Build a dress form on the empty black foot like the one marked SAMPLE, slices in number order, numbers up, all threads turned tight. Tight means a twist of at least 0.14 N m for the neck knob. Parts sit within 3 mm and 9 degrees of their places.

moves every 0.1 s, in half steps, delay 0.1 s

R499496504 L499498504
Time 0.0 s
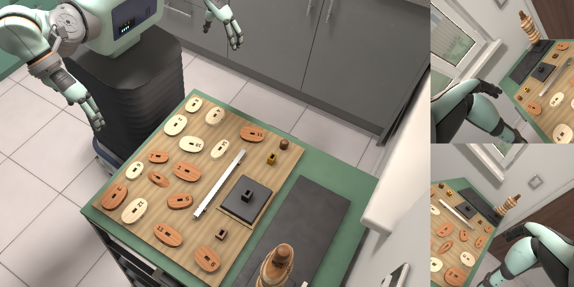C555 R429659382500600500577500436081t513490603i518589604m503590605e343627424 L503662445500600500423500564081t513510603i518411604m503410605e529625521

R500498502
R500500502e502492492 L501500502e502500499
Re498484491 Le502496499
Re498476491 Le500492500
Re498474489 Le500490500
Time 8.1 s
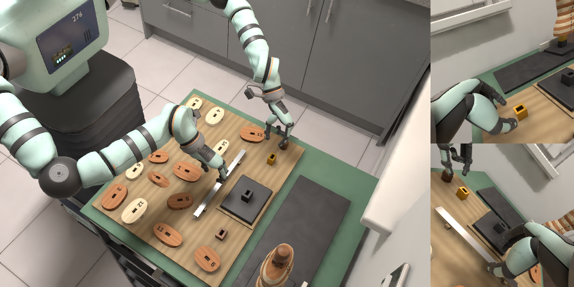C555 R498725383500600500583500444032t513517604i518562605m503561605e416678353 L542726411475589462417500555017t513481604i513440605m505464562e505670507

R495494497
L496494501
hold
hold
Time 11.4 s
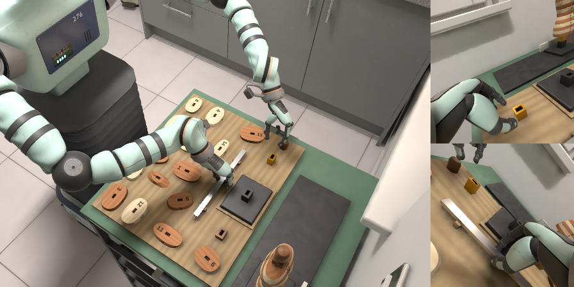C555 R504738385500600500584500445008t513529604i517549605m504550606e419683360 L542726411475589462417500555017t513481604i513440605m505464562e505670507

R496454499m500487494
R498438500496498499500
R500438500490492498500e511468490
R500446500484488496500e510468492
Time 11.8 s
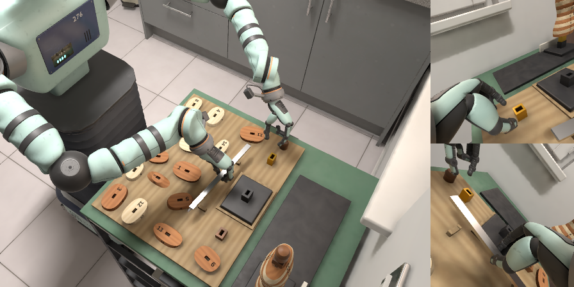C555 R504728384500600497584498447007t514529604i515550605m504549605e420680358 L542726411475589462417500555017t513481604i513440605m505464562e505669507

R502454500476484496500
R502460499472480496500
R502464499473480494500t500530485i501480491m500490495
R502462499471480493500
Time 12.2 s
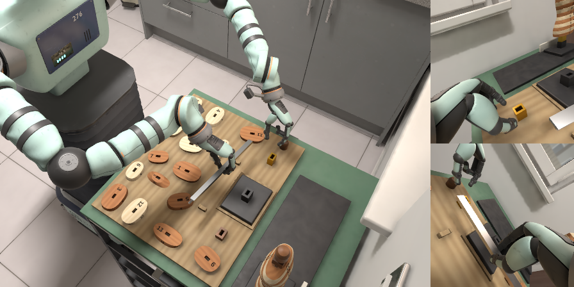C555 R505719383506598479591486460007t516529604i515550605m504548605e421674356 L542726411475589462417500555017t513481604i513440605m505464562e505669507

R502464500470480495500
R502464500472480496500
R502464500473478494500
R500466500471478493500
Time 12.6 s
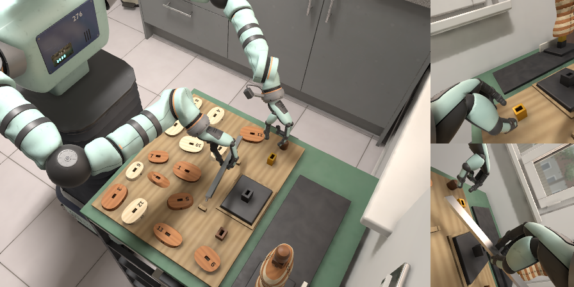C555 R506711383515591460595475479008t514529604i519549605m502549606e422670355 L542726411475589462417500555017t513481604i513440605m505464562e505669507

R500466498471480493500
R503468497472480496500t501531484i497482491m502488494e502472490
R503474497472480496500e502472490
R503480495471480493500
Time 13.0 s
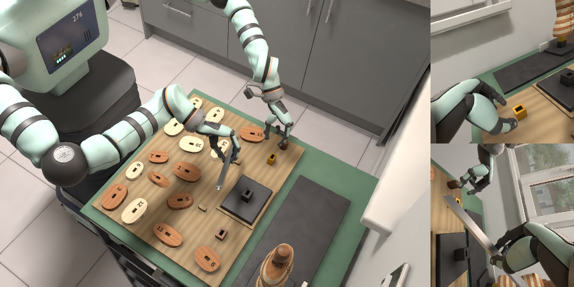C555 R508705382526579444595469501008t513529604i521549605m503549606e422665353 L542726411475589462417500555017t513481604i513440605m505464562e505669507

R506484493471480493500
R506488491472480496500t505530484i494484492m500485492
R506488491472478496500
R508488492473478494500
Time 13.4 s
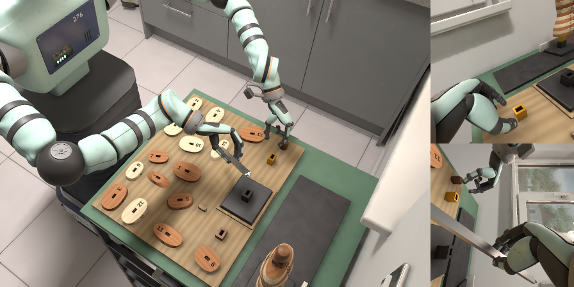C555 R510702380539564434592467523007t509529604i524546604m505552607e422661351 L542726411475589462417500555017t513481604i513440605m505464562e505670507

R509490490473480494500t509530484i492487493m499483491
R507490489471480493500
R506490491471480493500t511531484e499478496
R506490491473480494500
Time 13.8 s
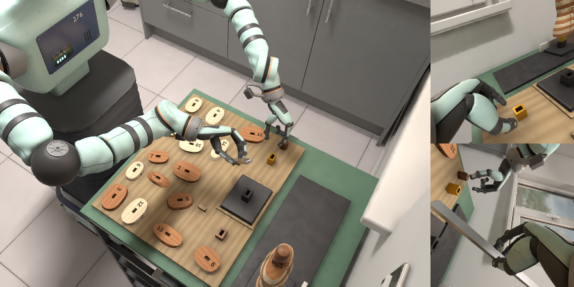C555 R513700378553546429585471545008t510528604i521547604m500549605e421658350 L542726411475589462417500555017t513481604i513440605m505464562e505670507

R507490489473478494500i496482491m504488494
R507490489470478495500
R507488489470480495500m504491495
R507490487473480494500
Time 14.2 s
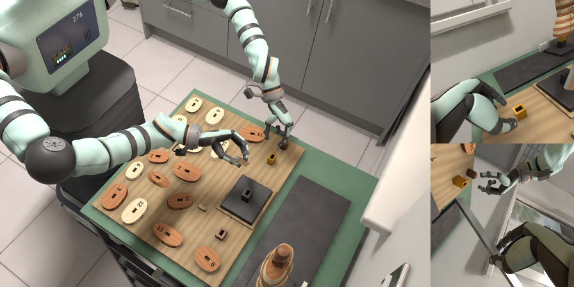C555 R516698376567527430575479563007t516528604i517549604m502546604e420654348 L542726411475589462417500555017t513481604i513440605m505464562e505670507

R509490488473478494500t500531484m501492496
R509490490472478496500e502482500
R507490489473482494500t497530484m500493497e502482500
R505488489475482494500
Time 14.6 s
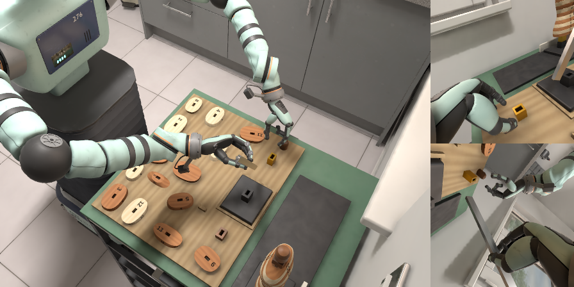C555 R519696373578509438562492578006t519529604i516550604m503545604e419650347 L542726411475589462417500555017t513481604i513440605m505464562e505669507

R504492491482486496500
R501492494488492497500t496530485
hold
hold
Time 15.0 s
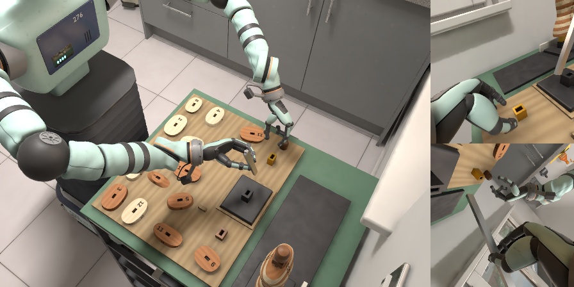C555 R520694372583500445555500583006t518529604i516550605m504546605e419648347 L542726411475589462417500555017t513481604i513440605m505464562e505670507

R498496501500500500500t496530485
hold
hold
Rt496530484m500491495
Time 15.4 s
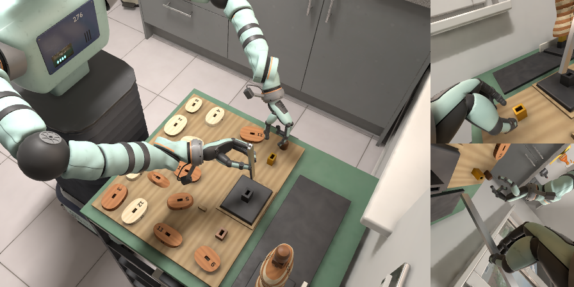C555 R520694372583500445555500583007t516529604i516550605m504547605e419648347 L542726411475589462417500555017t513481604i513440605m505464562e505670507

hold
R497494503
Rt499530485m501488494
hold
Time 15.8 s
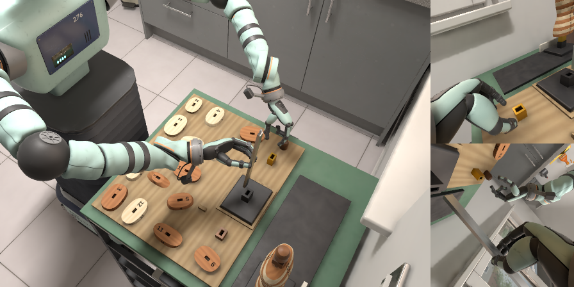C555 R520694372583500445555500583008t511530604i516550605m503550606e419648347 L542726411475589462417500555017t513481604i513440605m505464562e505670507

Rt503529486m501485493
hold
R496498499500498498500t506530485i500483492
R496502499502496492500
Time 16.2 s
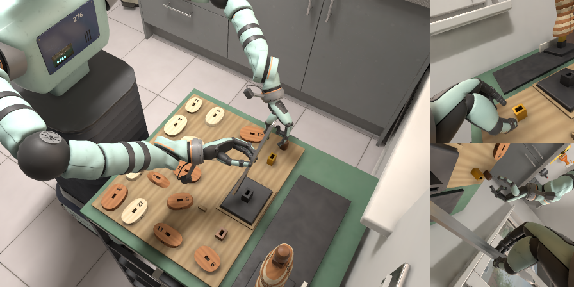C555 R520694372584500445555500584008t507529604i516547604m506551606e419648347 L542726411475589462417500555017t513481604i513440605m505464562e505670507

R496506499503494486500t509530485i499485493
R497512497504492482500t510530485i495489494m498484491
R497514497504490482500t513530485i494491496m498483491
R494510499503492486500
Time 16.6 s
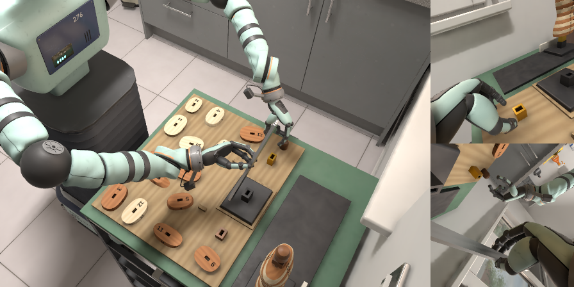C555 R520697372586493449550492586006t504530603i521544603m506552607e418654347 L542726411475589462417500555017t513481604i513440605m505464562e505670507

R496504501502496490500t515530485i497487494
Ri498485492
hold
hold
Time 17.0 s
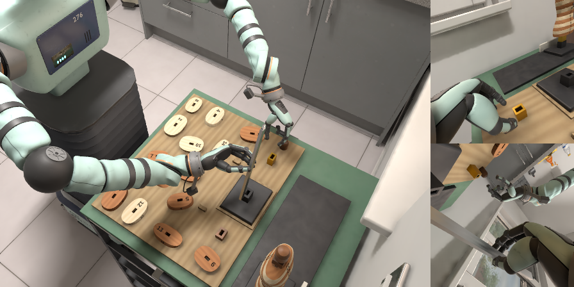C555 R520698372587488452547488587007t509529604i524546604m508552607e418659347 L542726411475589462417500555017t513481604i513440605m505464562e505670507

R496496499502498499500t511531484i492485492m496482490
R496496499505498495500
R498496500511496490500t513531484
R498496501515496487500
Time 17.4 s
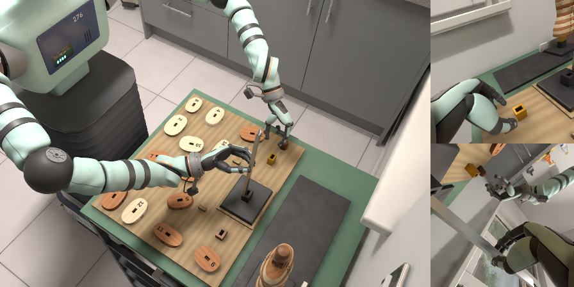C555 R520698372587488452546484588008t512529604i518548604m508550606e417660347 L542726411475589462417500555017t513481604i513440605m505464562e505670507

R498494500515496487500i499483492m497486493
R496494499515494487500t502532483m497490495
R496496501511496490500t495530484i500482491m498495498e504516509
R498496501506498493500t490527486i499479490m498499500
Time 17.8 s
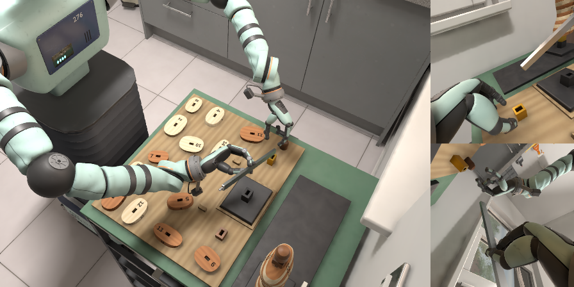C555 R520698372588485454540470587000t529533602i517550605m505540601e416666347 L542726411475589462417500555017t513481604i513440605m505464562e505670507

Rt488524488i500477489m500501501
R496496501502500499500
Rt486522489i501476488m500499500
R498496500
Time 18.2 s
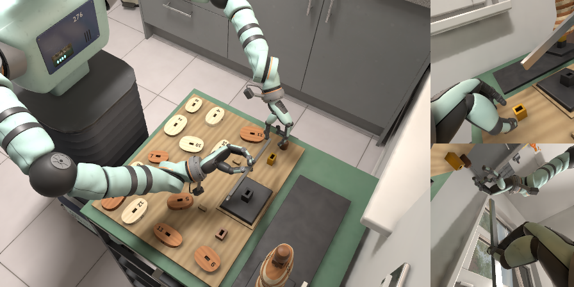C555 R520698372588484454539467586000t528536601i515551605m504541602e417667348 L542726411475589462417500555017t513481604i513440605m505464562e505670507

Rt485521489i502475487m500498499
Rt483520490i502480490m500499499
Rt481516492i502482492m500500499
Rt481515493i502483493m500501500
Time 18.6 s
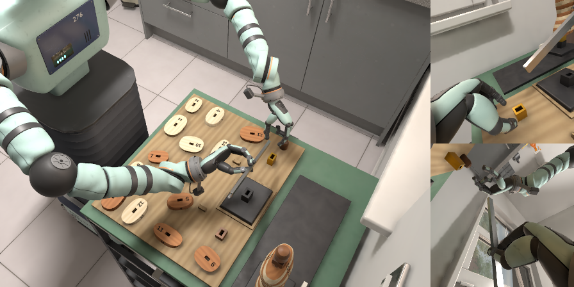C555 R520698372588484454539467586000t525535602i515552605m504543603e417667348 L542726411475589462417500555017t513481604i513440605m505464562e505670507

R496494499498502501500t483514494i502484494
R496492501495502505500t487516493i500486494m501495498
R498490501493504511500t495516494i499489496m501490496
R498488501491506514500t503516495i499494498
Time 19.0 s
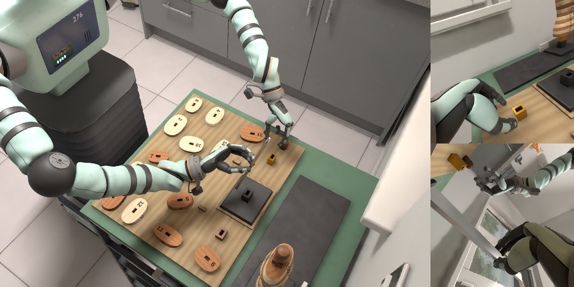C555 R520698372587486453541471586008t505529603i519546604m504552607e417666348 L542726411475589462417500555017t513481604i513440605m505464562e505670507

R498486501488506516500t507514496i499495498m500489495
R498486501488506518500t509513496m500491496
R498488501490508518500t509511497i499492497m500497499
R498486501490508516500t509512497i498489496m500498500
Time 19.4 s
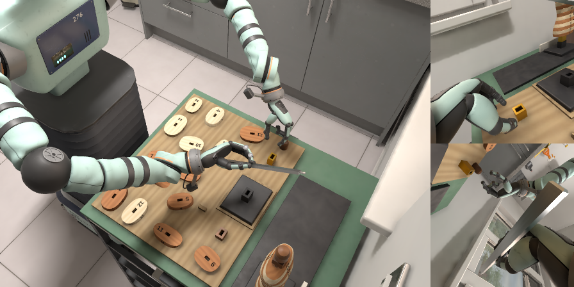C555 R520696372586493450549484586001t505532603i519549604m504543603e417659346 L542726411475589462417500555017t513481604i513440605m505464562e505670507

R498486501488506516500e511462505
R498488501488506516500
R498490501493506513500
R498492501496504507500
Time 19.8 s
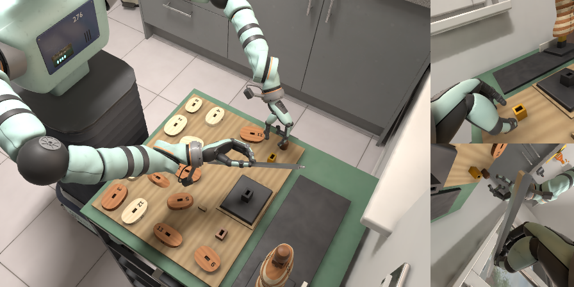C555 R520695372584499446554497584002t507531604i518550605m504542604e418651346 L542726411475589462417500555017t513481604i513440605m505464562e505670507

Rt507513495
R496496499500500502500t504511496i500496499m500497499
hold
Rt502499502i501502503m500498501
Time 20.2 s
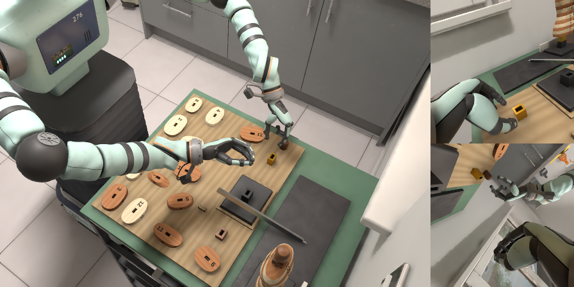C555 R520694372583500445555500583000t511537602i517543603m504544604e419648347 L542726411475589462417500555017t513481604i513440605m505464562e505670507

Rt502499502i500501502
Rt502500501i500499501
R498498501t501500500i500499500m500500499
R496502499503500505500t501496500i500503500m500504500
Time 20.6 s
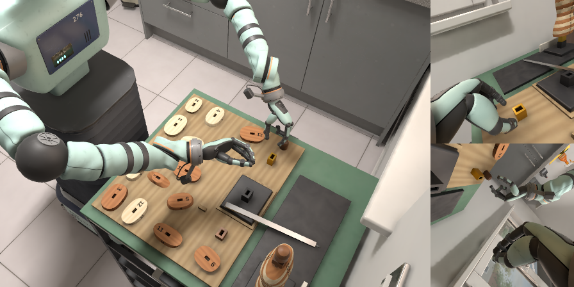C555 R520694372583500445555500583000t512535604i518544605m504543606e419648347 L542726411475589462417500555017t513481604i513440605m505464562e505670507

R495506497506498510500t501489500i500511500m500508499
R491510496510498519500t501485500i500515500m500512500
R489516493514498526500i500513500m500513500
R488520491517496531500m500510501e501472502
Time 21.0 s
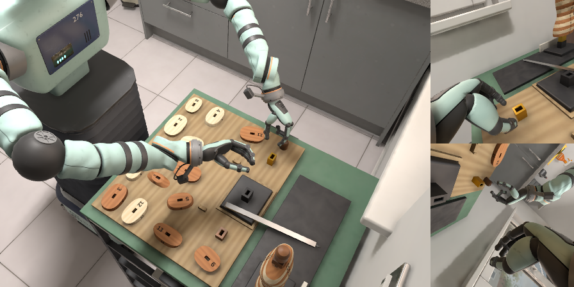C555 R519697371583513446554501584016t513524605i518554605m504552605e418646346 L542726411475589462417500555017t513481604i513440605m505464562e505670507

R488522491519496533500
R490522491519496533500
R490524491519496533500
R490522491517498533500
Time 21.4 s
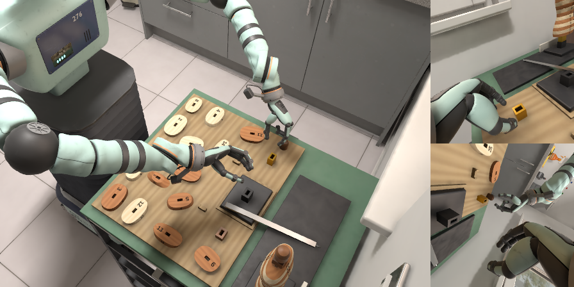C555 R517704369578540453551502586027t513519604i518559605m504559606e417640346 L542726411475589462417500555017t513481604i513440605m505464562e505669507

R488524491517498533500
R490522491519496533500
R490522489519496533500
R490524489519496533500
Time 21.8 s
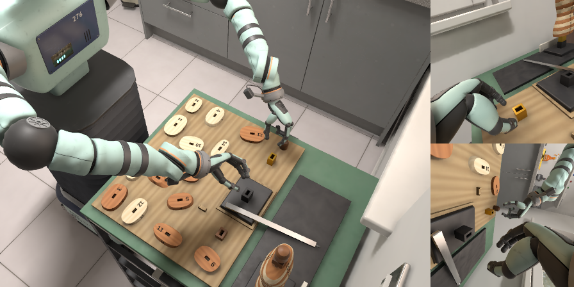C555 R514711367566564462548503588028t513519604i518559605m504559606e418637347 L542726411475589462417500555017t513481604i513440605m505464562e505669507

R490524491519496533500
R490524491519496533500
R492526490517498533500
R492526490517498533500
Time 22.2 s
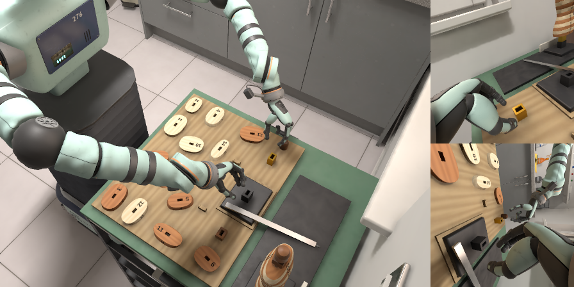C555 R512718365548584474545502589028t513519604i518559605m504559606e420640349 L542726411475589462417500555017t513481604i513440605m505464562e505669507

R490526489519496533500
R490526491517496531500
R491522494516498528500
R493516494511498521500
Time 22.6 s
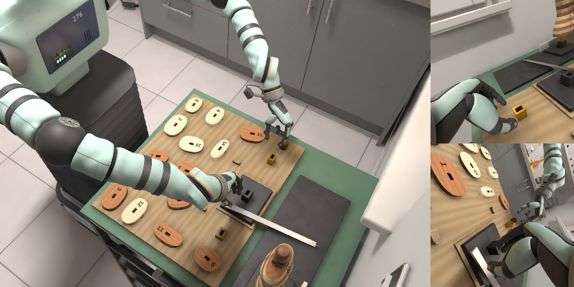C555 R510725363526596487542501591028t513519604i518559605m504559606e426647354 L542726411475589462417500555017t513481604i513440605m505464562e505669507

R493510496507498514500
hold
hold
R495496503500500500500
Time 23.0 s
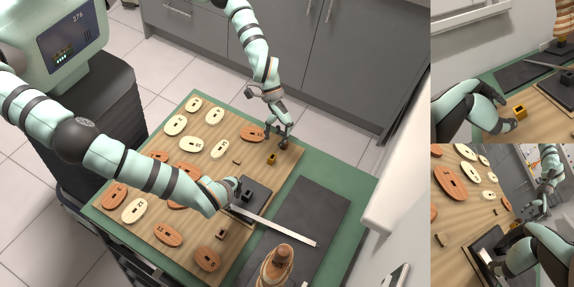C555 R510727363518598492541500591028t513519604i518559605m504559606e430654360 L542726411475589462417500555017t513481604i513440605m505464562e505669507

hold
R496496501
R496498501
R496506501
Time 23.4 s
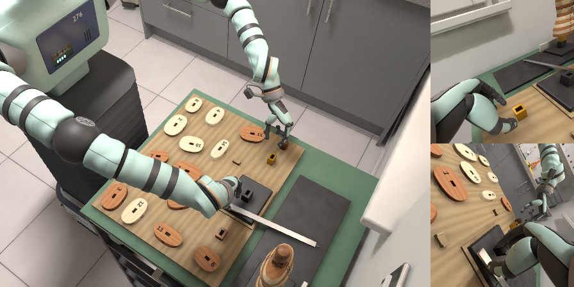C555 R510727363517598492541500591028t513519604i518559605m504559606e430654361 L542726411475589462417500555017t513481604i513440605m505464562e505669507

R494516501
R494524501500502500500
R493528503
R493522503
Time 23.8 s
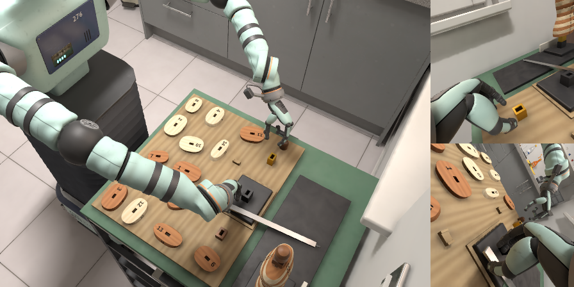C555 R510732363517598492542500591028t513519604i518559605m504559606e430658362 L542726411475589462417500555017t513481604i513440605m505464562e505669507

R493512503
R496502501
hold
R493496503
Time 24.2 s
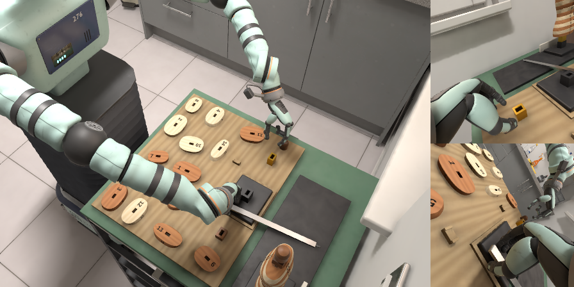C555 R510735363517598492542500591028t513519604i518559605m504559606e431663364 L542726411475589462417500555017t513481604i513440605m505464562e505669507

hold
hold
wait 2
R491496502
hold
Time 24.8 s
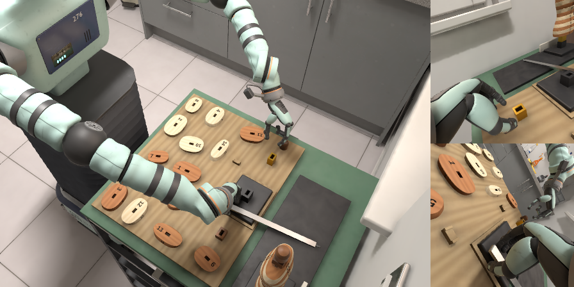C555 R510735363517598492542500591028t513519604i518559605m504559606e431662364 L542726411475589462417500555017t513481604i513440605m505464562e505669507

R491494502
hold
hold
hold
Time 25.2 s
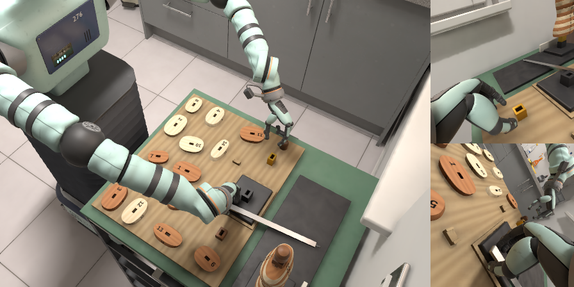C555 R509735363517598492542500591028t513519604i518559605m504559606e430661363 L542726411475589462417500555017t513481604i513440605m505464562e505669507

Rt500505500i500495500m500494499
hold
Rt500505500i500495500m500494500
Rt500504500i500495500m500495500
Rt500504500i500495500
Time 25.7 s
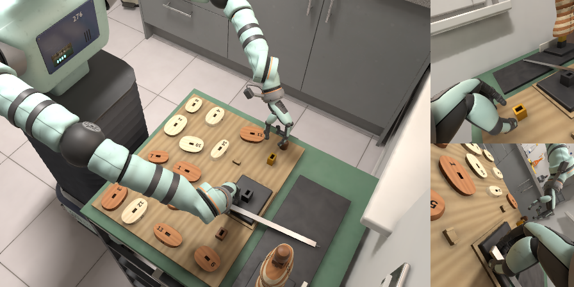C555 R509735363517598492542500591018t513523604i518555605m504554605e430661363 L542726411475589462417500555017t513481604i513440605m505464562e505669507

hold
Rt500503499i500497499m500498499
Rt501510497i500494498m500496499
Rt501516494i499490496m500494497
hold
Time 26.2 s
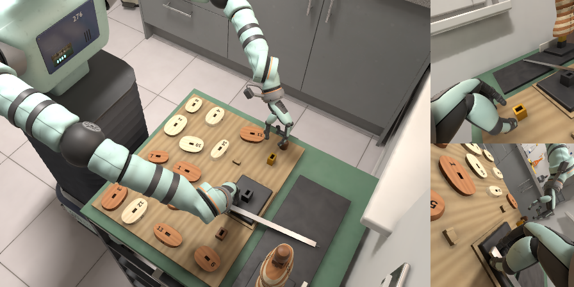C555 R509735363517598492542500591011t513527604i518550605m504551605e430661363 L542726411475589462417500555017t513481604i513440605m505464562e505669507

R491496504
R486496509500502500500m500494498
R476496517500504500500
R463496526500506500500t502513496
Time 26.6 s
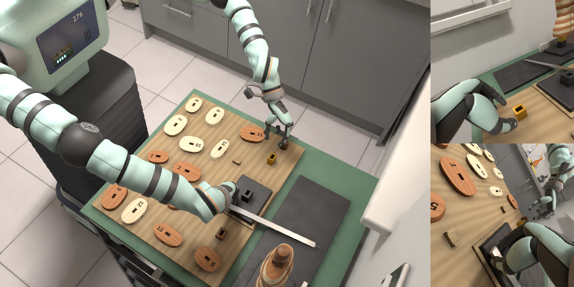C555 R508735364517598492543500591009t513528604i517550605m504550605e429659361 L542726411475589462417500555017t513481604i513440605m505464562e505669507

R456496531500508500500m500495498
R453496534500510500500t501512496i500492497
R452496538502510500500t501511497i500493498m500496499
R452496538502508500500t500510497
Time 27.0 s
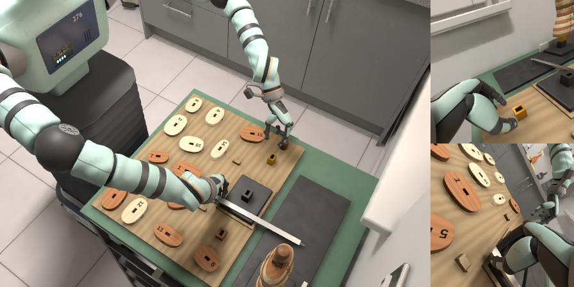C555 R500735370517598490548501588009t513528604i517550605m503550605e424649352 L542726411475589462417500555017t513481604i513440605m505464562e505669507

R453498536501506502500t500509497i500494498m500497499
R453498536501506502500t500508497
R453500536501506502500t500507498i500495499
R454500537501504502500t500506498i500496499m500498499
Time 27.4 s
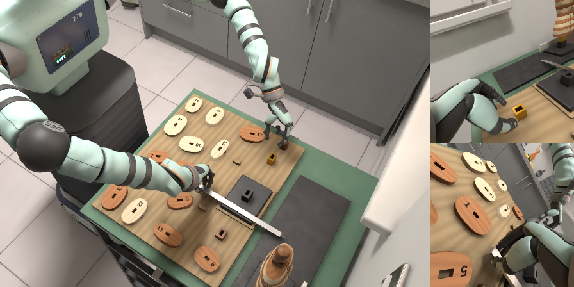C555 R490735378516598490554500584010t513527604i517550605m503550605e420642349 L542726411475589462417500555017t513481604i513440605m505464562e505669507

R455498535503504503500t500508498
R457498533503504503500
R463500526501504502500
R475498519t500507498
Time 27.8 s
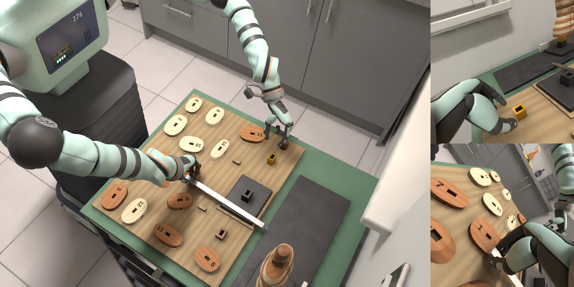C555 R480736386514599491557500582010t513527604i517550605m503550605e419638348 L542726411475589462417500555017t513481604i513440605m505464562e505669507

R485498511
Rt500506498
hold
hold
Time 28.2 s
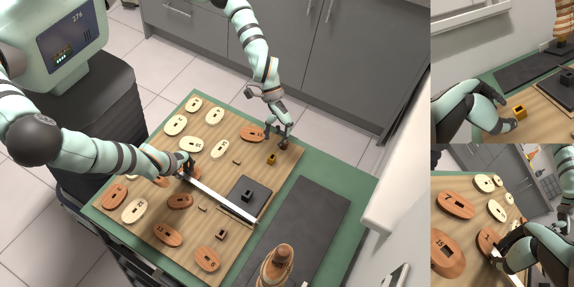C555 R477736389513599491557500582010t513527604i517550605m503550605e419637348 L542726411475589462417500555017t513481604i513440605m505464562e505669507

hold
Rt500508498m501497499
R500496500i500495498
R502496500t500509498i500494498m501496499
hold
Ri500495498
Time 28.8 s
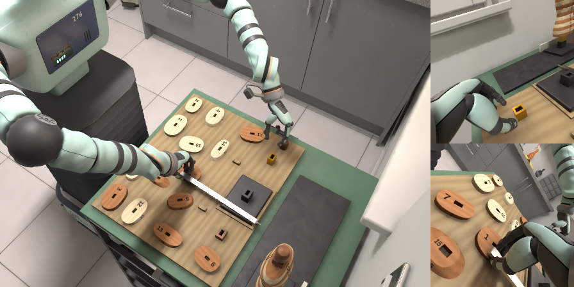C555 R477736389513599491557500582010t513527604i517550605m504550605e419637348 L542726411475589462417500555017t513481604i513440605m505464562e505669507

Rt500508498m500497499
R498498500t500505498i500497499m500498499
R498500500t500505499
R498500500t500504499i500498499
Rt500506498i500497499
R498498501
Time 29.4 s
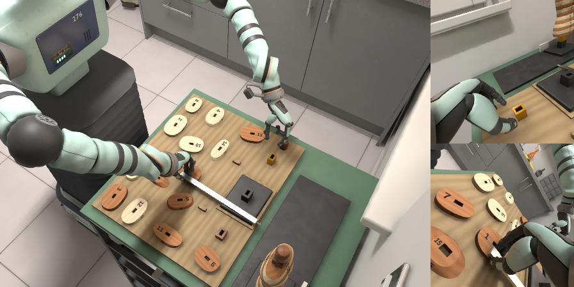C555 R477737388513599491557500582011t513526604i518550605m504550605e419637348 L542726411475589462417500555017t513481604i513440605m505464562e505669507

Rt500507498
Rt500508498i500495499m500497499
hold
Rt500503499i500498499m500499499
Rt500499500i500501500m500501500
Rt500498500i500502500m500502500
Rt500498500i500503500m500502500
Rt500498500i500503500m500503500
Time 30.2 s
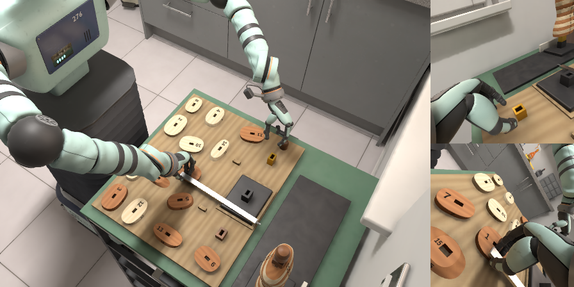C555 R477737389513599491557500582013t513525604i518551605m504551605e419637348 L542726411475589462417500555017t513481604i513440605m505464562e505669507

Rt500495500i500506500m500507500
Rt500494500i500507500m500508500
hold
hold
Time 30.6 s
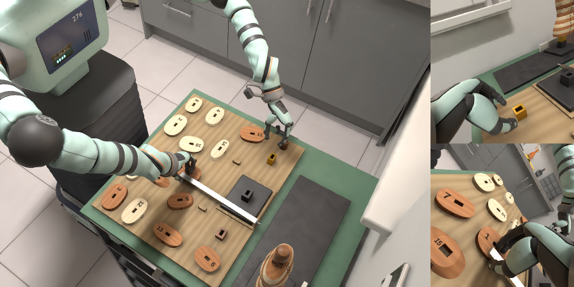C555 R477737389513599491557500582025t513520604i518557605m504558605e419637348 L542726411475589462417500555017t513481604i513440605m505464562e505669507

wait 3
R498496500
R498494500
R500488498
R503482497501500502500
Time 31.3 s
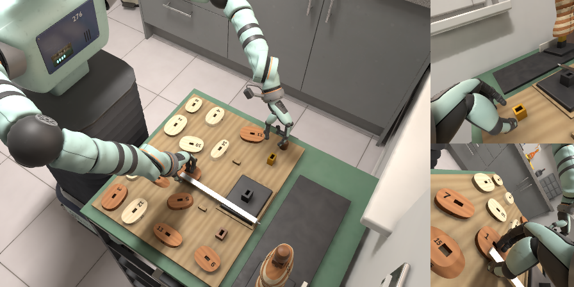C555 R477737389513599491557500582028t513519604i518559605m504560605e419637348 L542726411475589462417500555017t513481604i513440605m505464562e505669507

R513478487503502505500
R530478476505502505500
R546482463506500508500
R556486455508500510500
